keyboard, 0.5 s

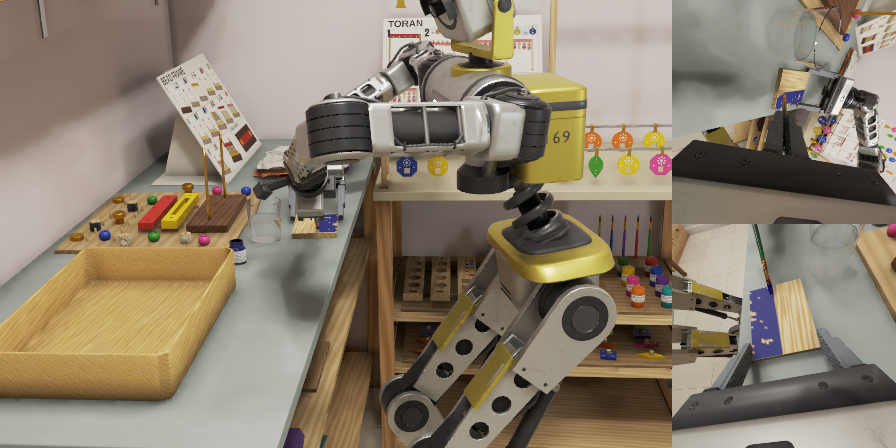R -62 574 1850, -3 67 -74, -100 0 4, 89. L -60 503 1665, 2 62 78, 2 -78 62, 5. Base. Camera 591, -1 31 95, 100 4 0

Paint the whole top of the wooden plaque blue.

R> x10 L> a1 r3 s21 x5
